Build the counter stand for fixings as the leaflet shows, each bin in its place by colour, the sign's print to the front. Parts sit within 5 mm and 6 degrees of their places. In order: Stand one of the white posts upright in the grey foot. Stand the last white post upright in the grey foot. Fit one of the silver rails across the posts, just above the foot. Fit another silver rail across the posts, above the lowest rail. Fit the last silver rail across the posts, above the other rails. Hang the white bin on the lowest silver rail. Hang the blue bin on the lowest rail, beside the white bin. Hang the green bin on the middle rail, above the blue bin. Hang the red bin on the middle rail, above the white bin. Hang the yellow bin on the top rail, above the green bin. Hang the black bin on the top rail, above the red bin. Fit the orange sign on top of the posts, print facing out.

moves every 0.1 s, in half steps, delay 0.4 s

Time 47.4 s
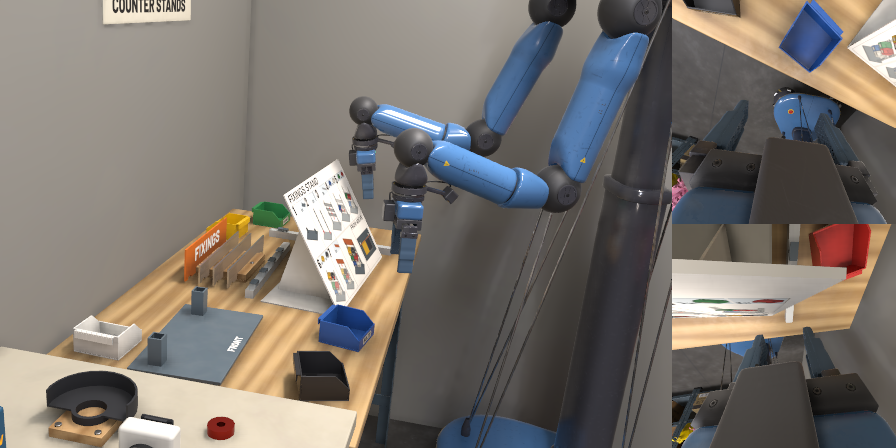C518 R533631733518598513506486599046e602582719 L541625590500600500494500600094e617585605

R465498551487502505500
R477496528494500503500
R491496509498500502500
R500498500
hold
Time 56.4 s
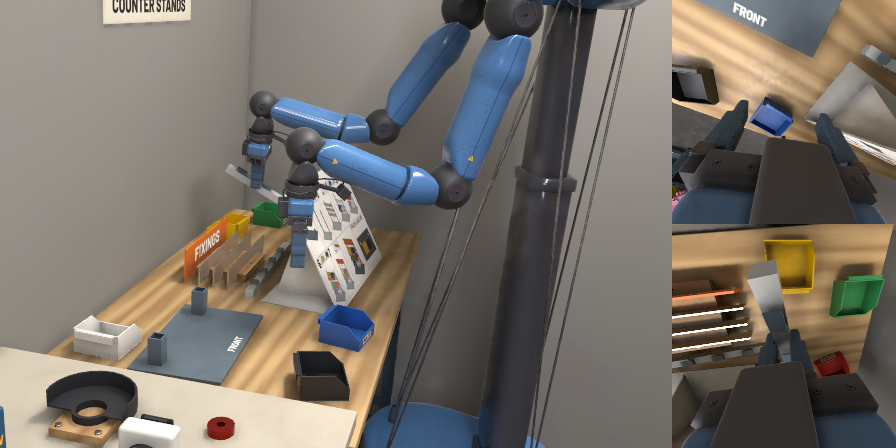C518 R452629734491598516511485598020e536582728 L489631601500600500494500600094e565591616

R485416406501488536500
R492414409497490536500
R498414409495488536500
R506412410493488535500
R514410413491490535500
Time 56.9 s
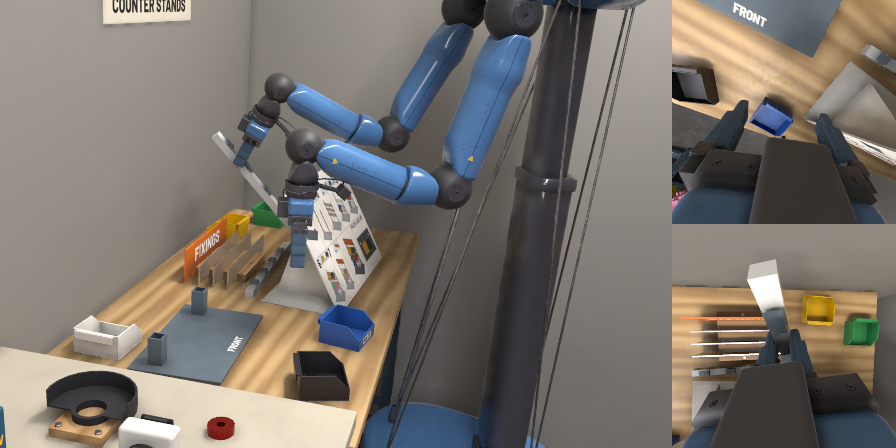C518 R443605707451585519504481598020e543585716 L489631601500600500494500600094e565591616

R522408416489488533500
R528408418489488533500
R533408423487490533500
R539412429485490529500
R535430447488490523500
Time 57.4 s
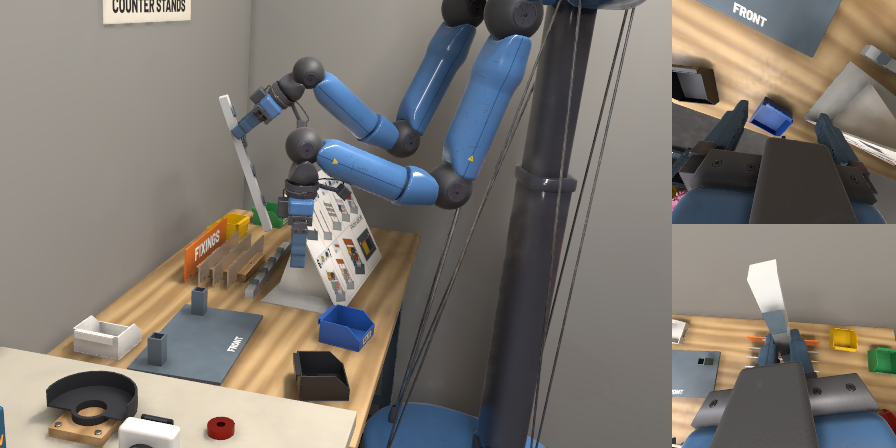C518 R445581682424564506498489599020e549586710 L489631601500600500494500600094e565591616

R525452464491492515500
R514476483495496508500
hold
hold
hold
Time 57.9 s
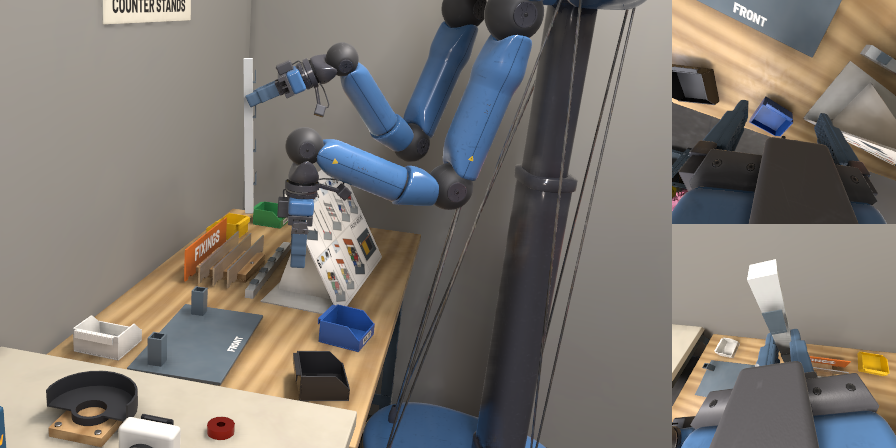C518 R454560665411544492491500600020e554587707 L489631601500600500494500600094e565591616

R500498500500500502500 B500505497
B502514493
B504525488
B505535483
B507543479
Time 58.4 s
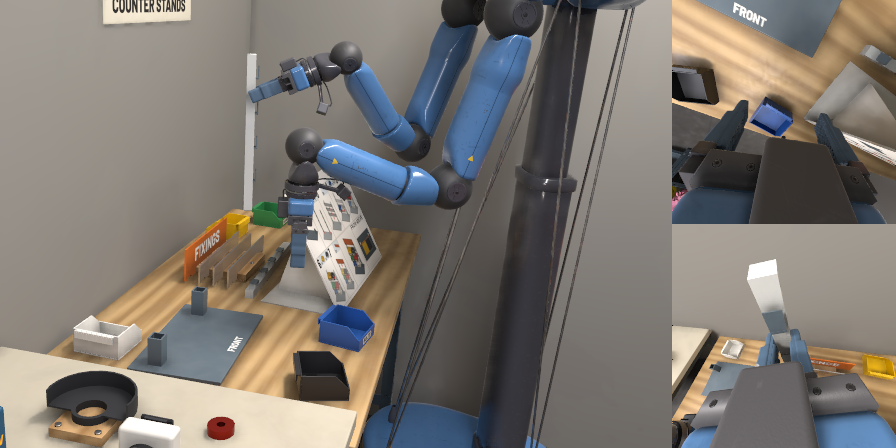C518 R454559664410543491490500600020e554587707 L489631601500600500494500600094e565591616

B508549476
B509553474
B509556472
B510557471
B510557470
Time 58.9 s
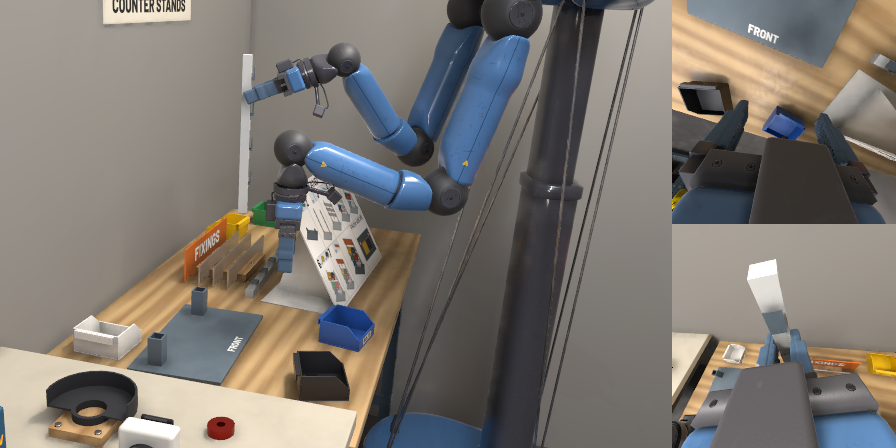C518 R452559656409542497496500600020e555587694 L482631590500600500501500600094e561591603

B510556471
B509553474
B508547477
B507540480
B505532483
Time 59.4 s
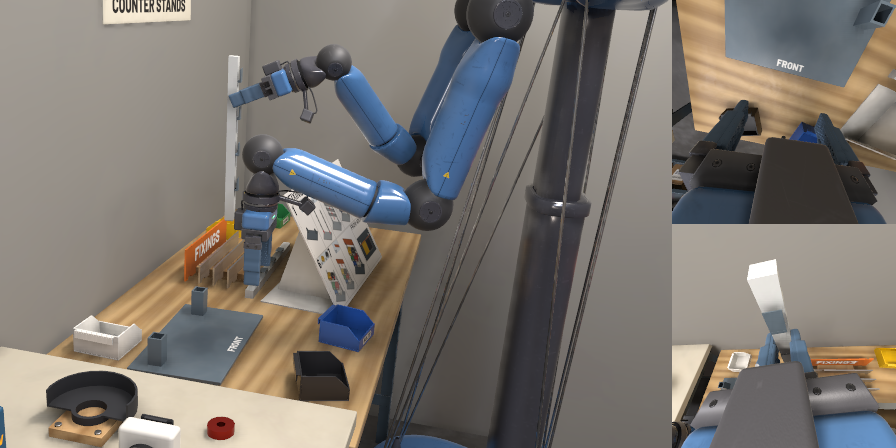C518 R446559639410542508509500600020e552587663 L468631571500600500513500599094e546591571

L503496506 B503523488
B502513493
hold
hold
hold
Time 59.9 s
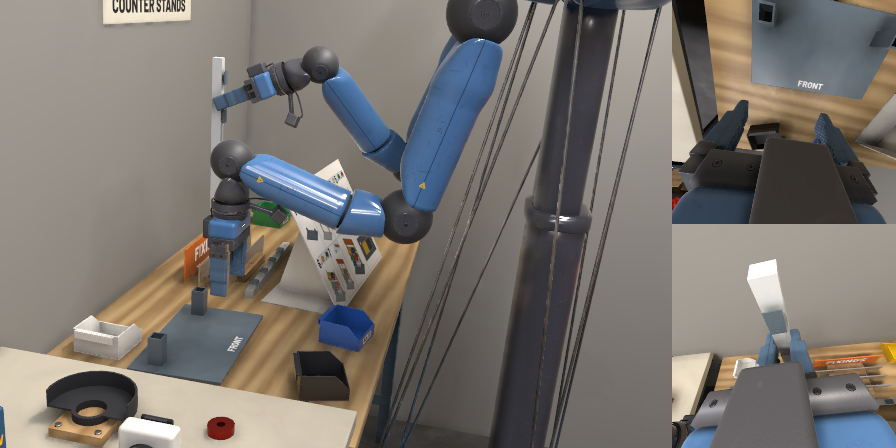C518 R440559629411543515516500599020e548587646 L458631559500600500520500598094e536591555

hold
hold
hold
R499500496 L500502498 B500500500
R502508500e500510500 L500510500e500510500
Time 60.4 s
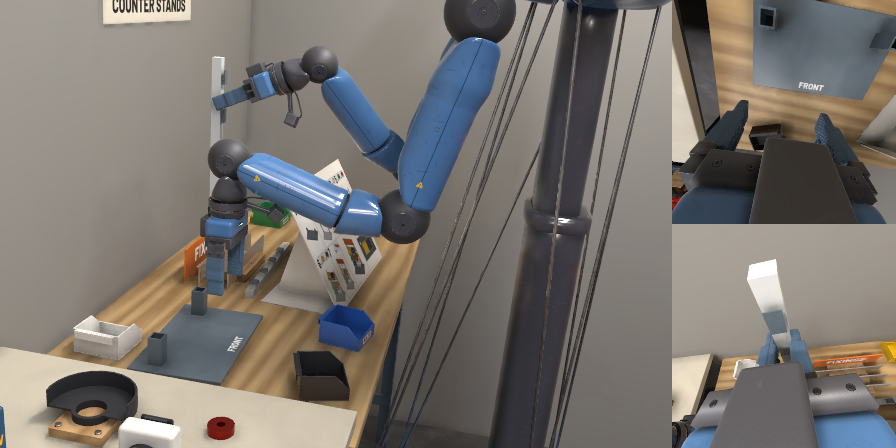C518 R441559630411542515516500599020e548587645 L458631560500600500520500598094e535591554

R503522504e500526500 L502522502e500526500
R503536504e500538500 L502536502e500538500
R500546500e504542501 L500548500e502542500
R500550498e507544503 L500552500e502542500
R500542498e502542502 L500544500e500540500
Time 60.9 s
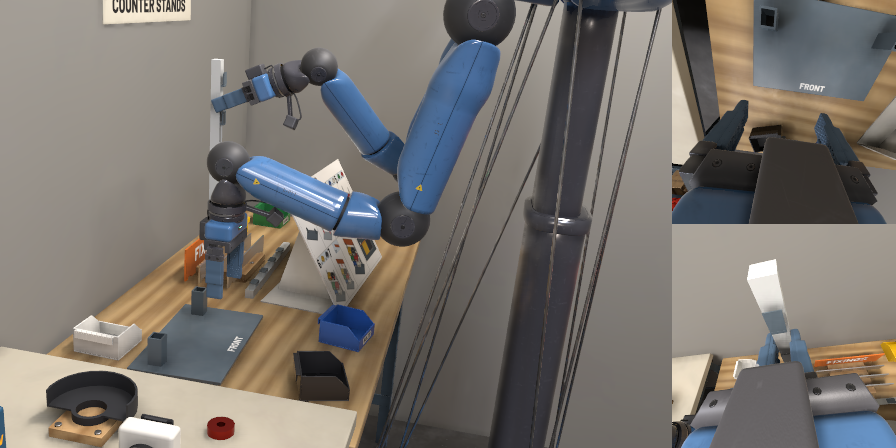C518 R441561629411542515516500599020e548588645 L457633559500600500520500598094e535591554

R502538500e500540500 L502538500e500540500
R502536502e500540500 L502536500e500540500
R502538502e500540500 L502538500e500540500
R502536500e500540500 L500538500e500540500
R502536498e498540498 L500536500e500540500
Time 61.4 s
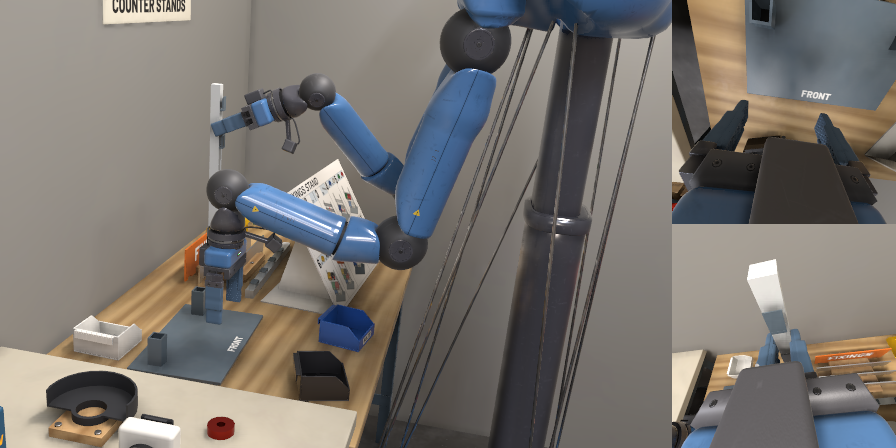C518 R440575630411542515516500599020e549601645 L457647559500600500520500598094e536605554

R500530498e493538497 L500532500e498540500
R500520500e491530497 L500522500e498534500
hold
hold
hold
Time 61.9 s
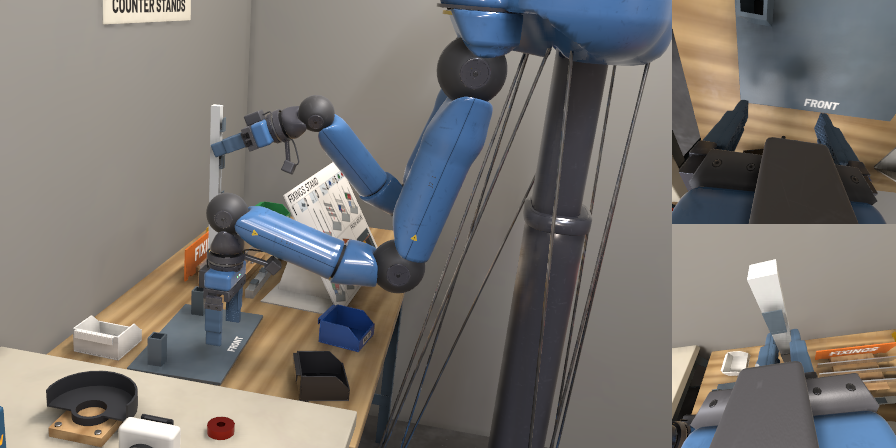C518 R441586630411542515516500599020e549613645 L457657559500600500520500598094e535616554

L502500500
hold
R499496492
R495484468
R490476443
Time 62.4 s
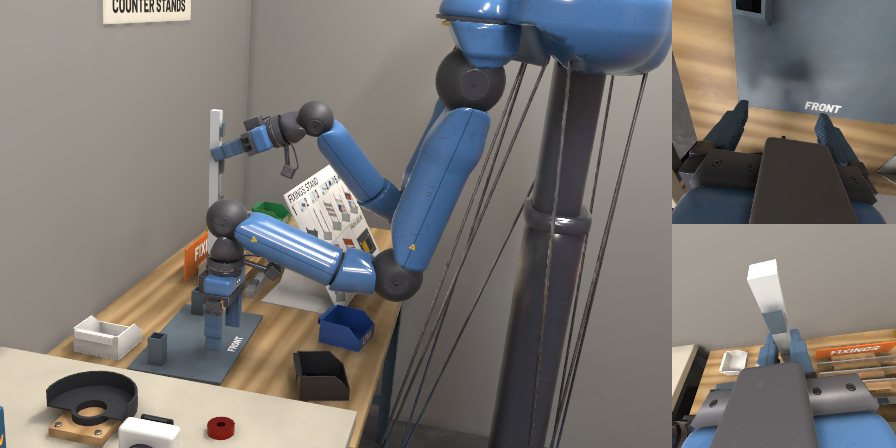C518 R441587630411542515516500599020e548614645 L457658559500600500520500598094e535618554

R487478421
R486488417
R490512441
R497528470
R501520492500500502500
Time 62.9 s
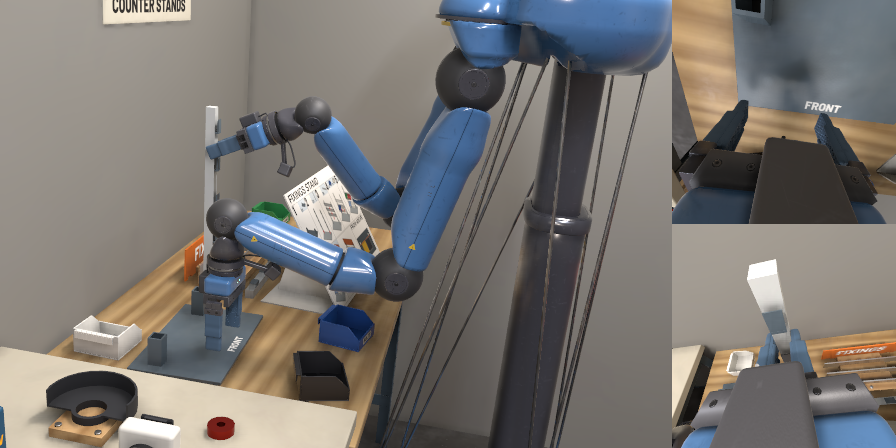C518 R439583621411542515516500599020e545612641 L457658560500600500520500598094e535618554

hold
R502498502
hold
hold
R502508500
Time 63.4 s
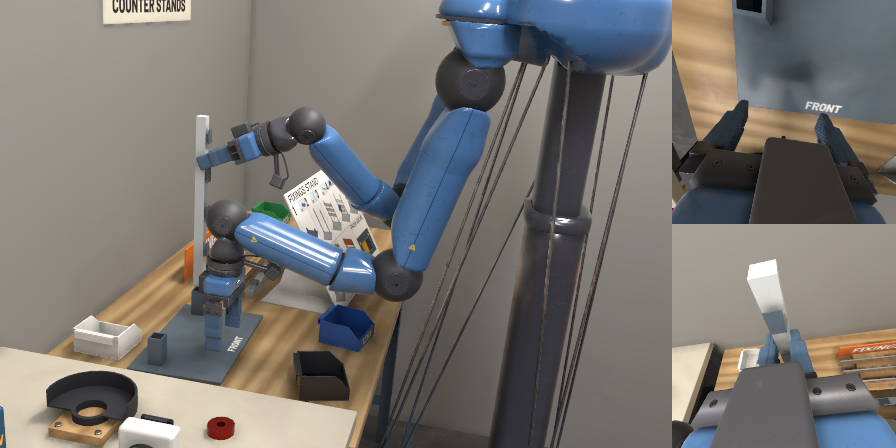C518 R437587610410542515517500599020e543610635 L457658560500600500520500598094e535618554

R502516500
R502520500
R502520500
R502528500
R502538500
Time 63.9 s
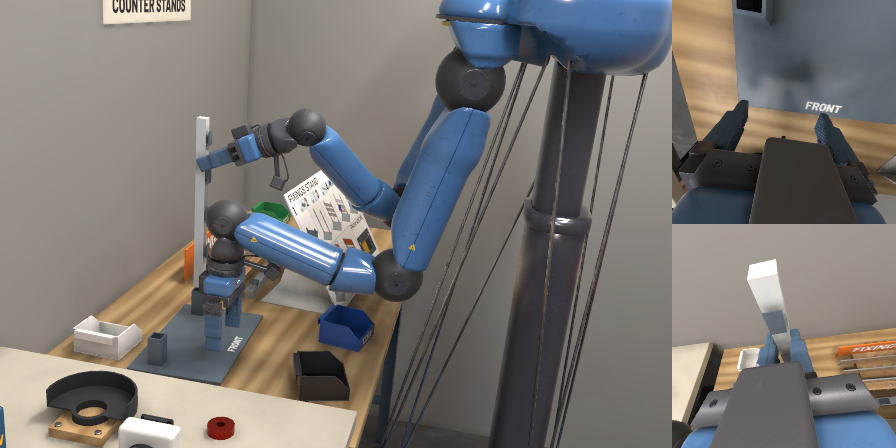C518 R437588610410542515517500599020e544611636 L457658559500600500520500598094e535618554

R502542500
R502540500
R502532500
R502520500
hold
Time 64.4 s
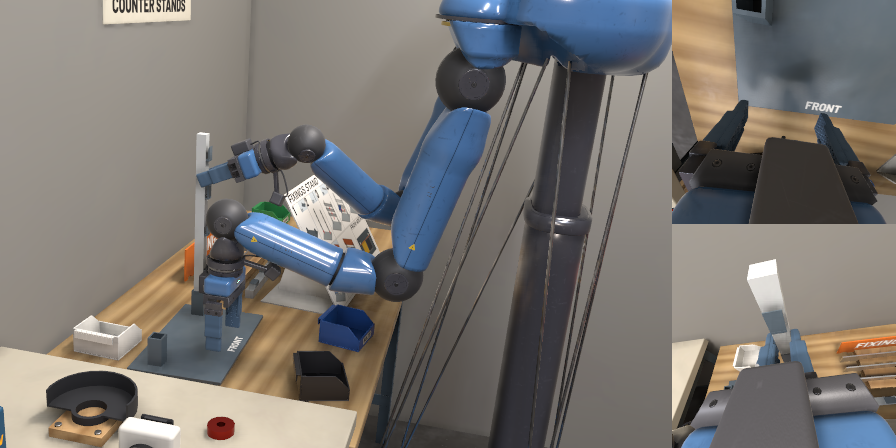C518 R437598610410542515517500599020e548613638 L457658559500600500520500598094e535618554

R502502500
hold
hold
R500502500500500500521
hold
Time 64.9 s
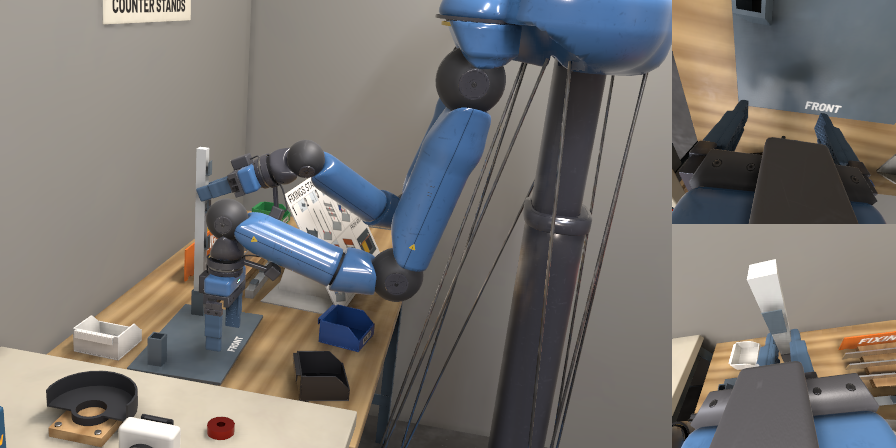C518 R437603610410541515516500599020e550614640 L457658559500600500520500598094e535618554

hold
hold
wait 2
R514492500
R537480494
R553480491498500498500
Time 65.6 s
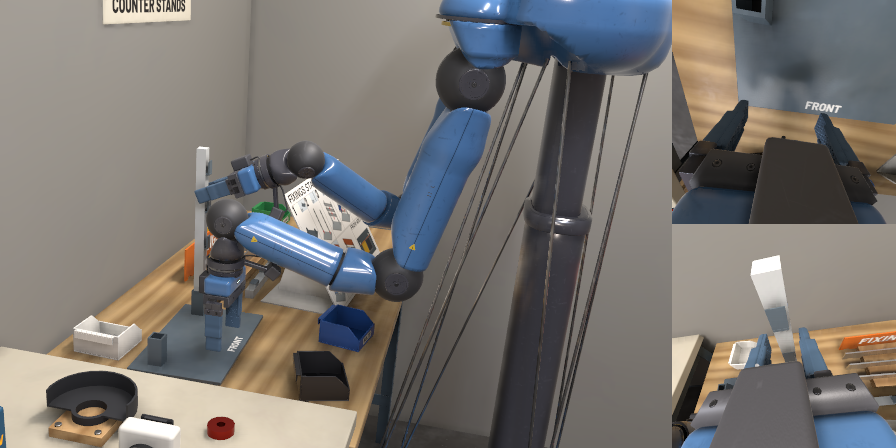C518 R437603610410541515516500599041e550614640 L457658559500600500520500598094e535618554

R556490495495500495500
R553518503489498486500
R551556512482496475500
R562584516474494464500
R580596515468492457500
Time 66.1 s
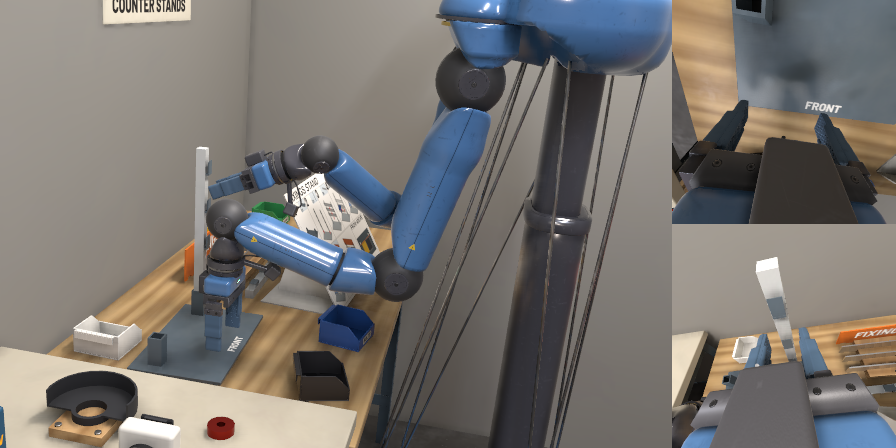C518 R447600608411543514516501599041e555616641 L457658559500600500520500598094e535618554

R597590510466490453500 L498500514504494499460
R610580506465490451500 L497502541510486500460
R618566504467490451500 L496506570516476499460
R625554505467490451500 L496506598522464496460
R623544518472494454500 L499506616525458492473
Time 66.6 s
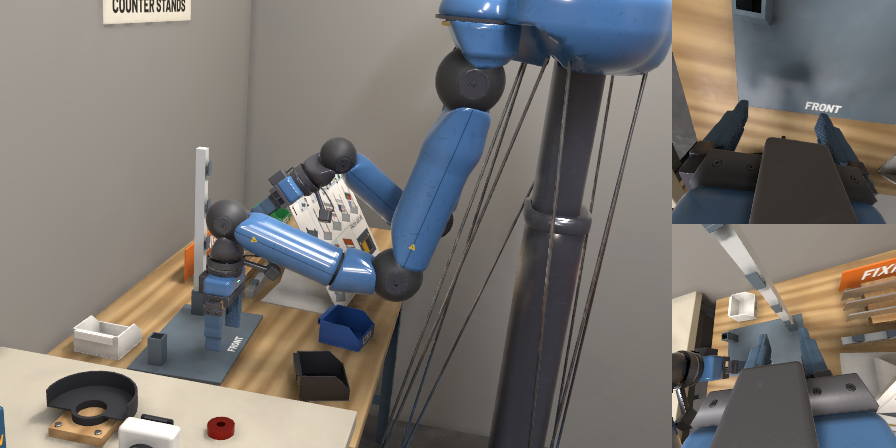C518 R465619611428569497514519597041e564619649 L457658560500600500520500598094e535618554

R612540538481498459500 L506504621528454487500
R594540563494508466500 L513500624530452483500
R572544591508518474500 L519496623527454479500
R559548608517524479500 L522496620526452475500
R556546612521528480500 L522498620526448471500
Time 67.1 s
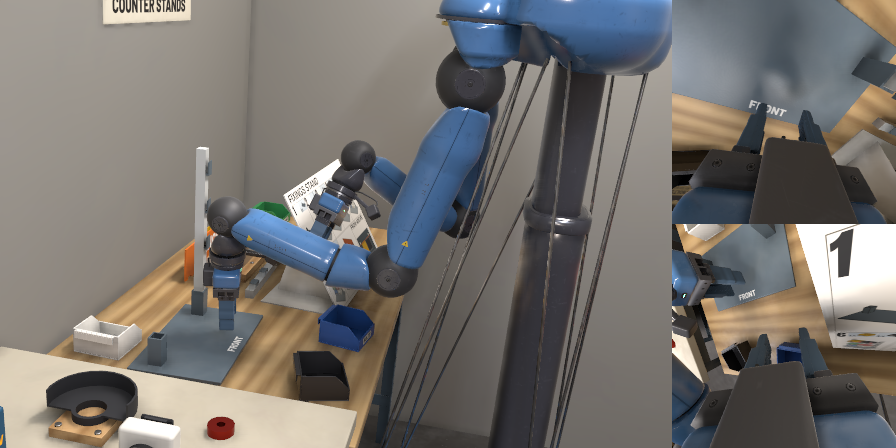C518 R498635615465588469520539590041e582621659 L457660584502598519489481598046e533617557

R560542612523528482500 L518500617523446468500
R567538608525526482500 L509502614521446468500
R564530593524524484500 L503500615519448470500
R554522566518520487500 L504496617522452472500
R535512541510512490500 L503490615521456470500
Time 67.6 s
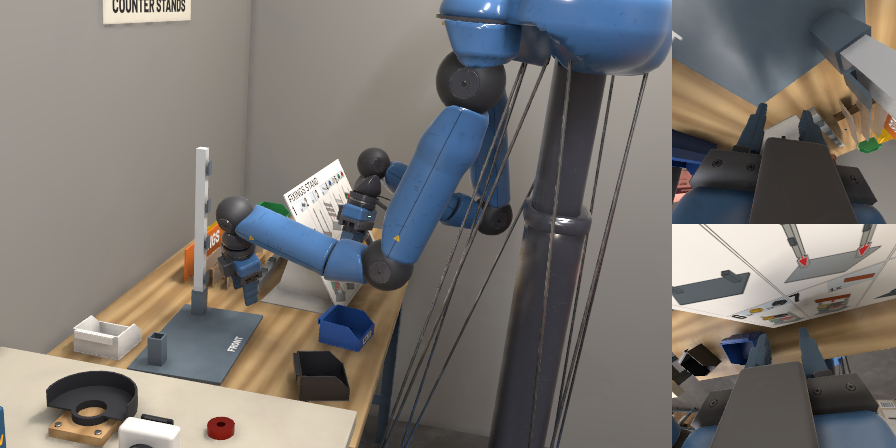C518 R519648644482597485547521585041e604617661 L462660621509588546436470570046e531616563

R513504518 L502490609519460466500
L503492587514466465500
L507498554509476468500
L507502527505488479500
L504500510
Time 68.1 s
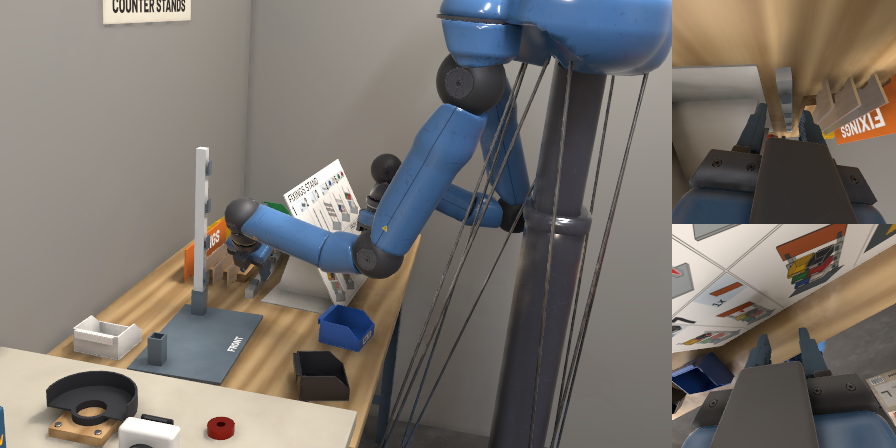C518 R531653659492600499561506579041e613614657 L464659653509575565406485530046e526613572

L500498500502498500500
hold
L500500500500500500500
L501508504
L502522510
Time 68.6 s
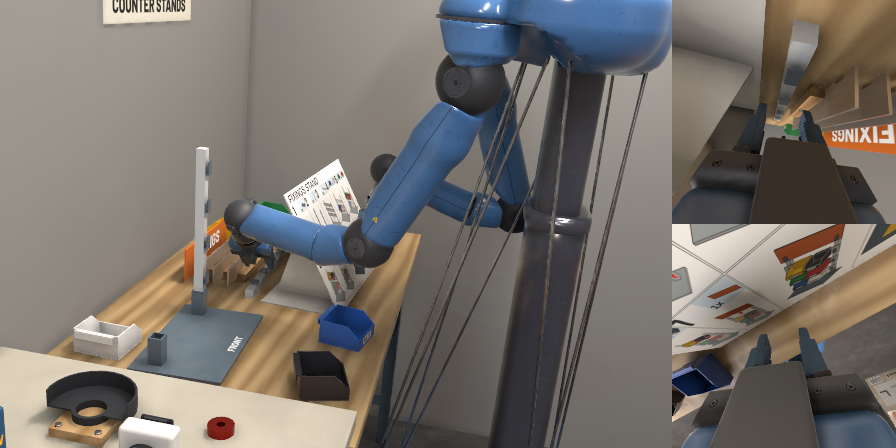C518 R531653660492600500561505579041e613614657 L465659661513571569402500518046e523611575

L502532514
L503536516
L504536513500500502492
L504532511
L502520510
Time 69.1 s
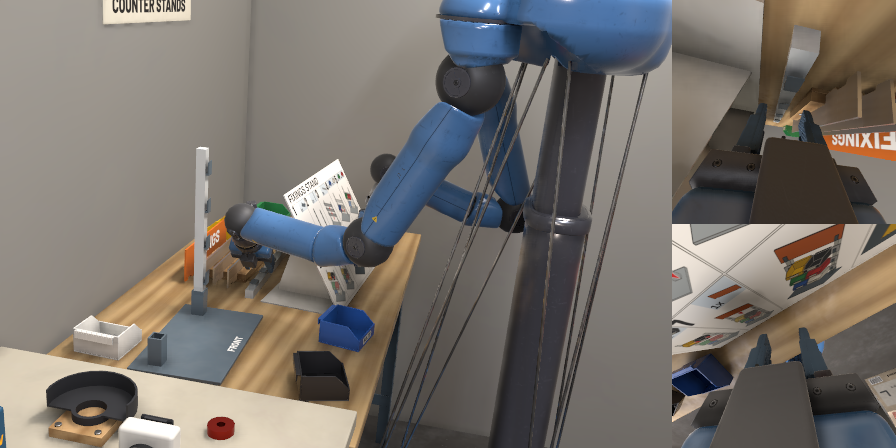C518 R531653660492600500561505579041e613614657 L465662662513571570402500518046e523611576

L501508504
hold
hold
L500498500500500500462
hold
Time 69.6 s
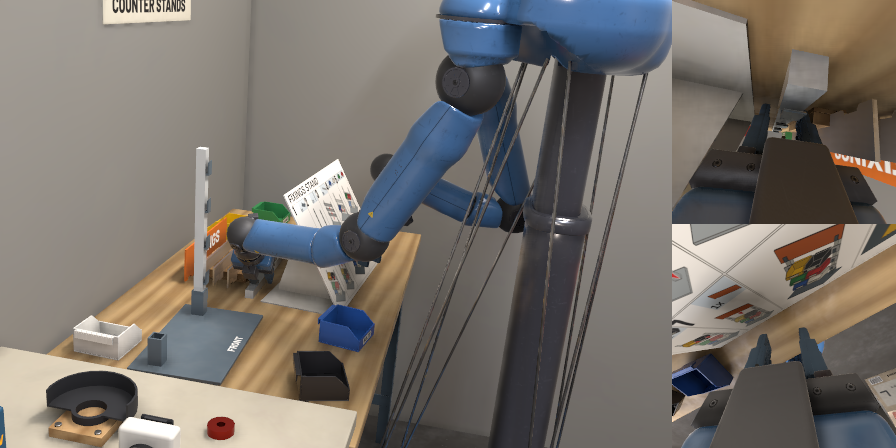C518 R531653660492600500561505579041e613614657 L466670666513571570402500518038e521609579

hold
L500500500
L500486500
L500462500
L498442502
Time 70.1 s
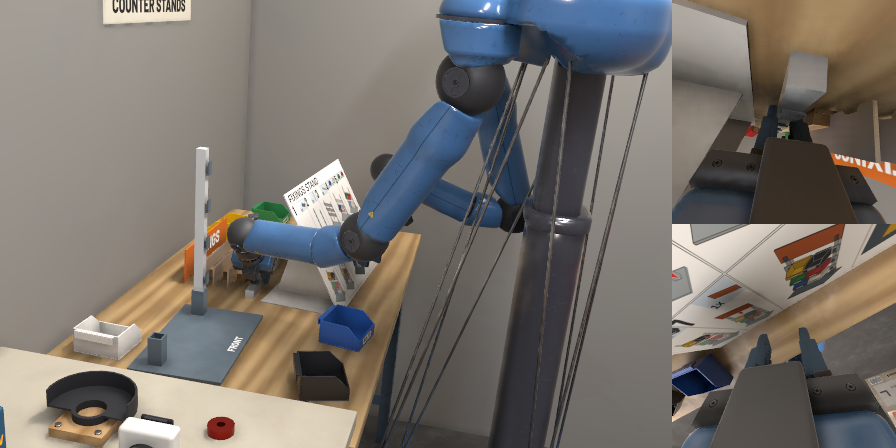C518 R531653660492600500561505579041e613614657 L466670665513571570402500518019e521609579

L500440500
L502456500
L500480500
L500494500
hold
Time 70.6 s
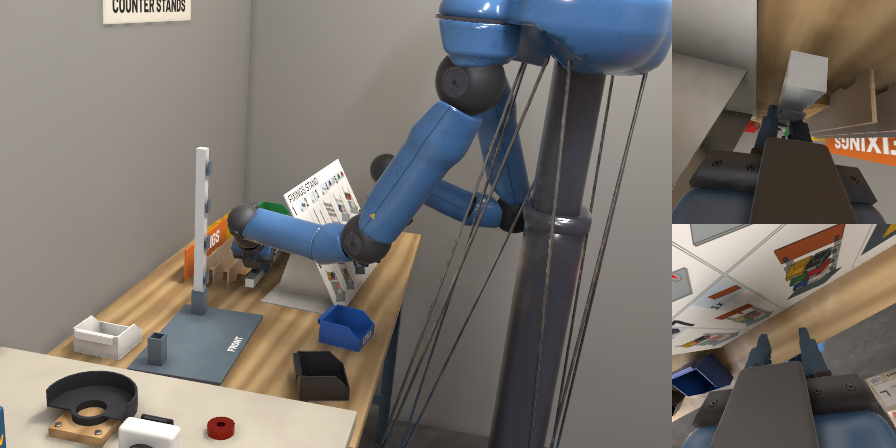C518 R531653660492600500561505579041e613614657 L465660665512571569402499518019e523610578

hold
R502500500 L489474506506504509500
L474444513512510522500
L462416515514516536500
L456398516516518546500
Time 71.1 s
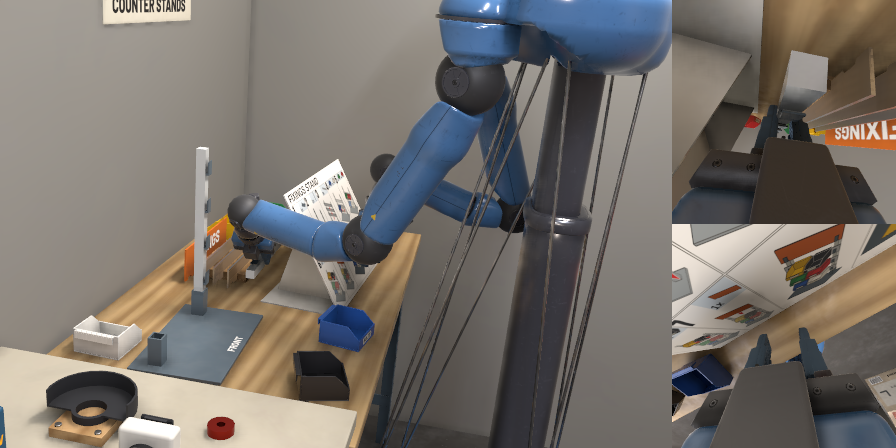C518 R531653660492600500561505579041e613614657 L466658665513571569402500518019e523610578

L454384514517520550500
L457382509517520550500
L458382503515516552500
L459382495513514553500
L459382483511514553500
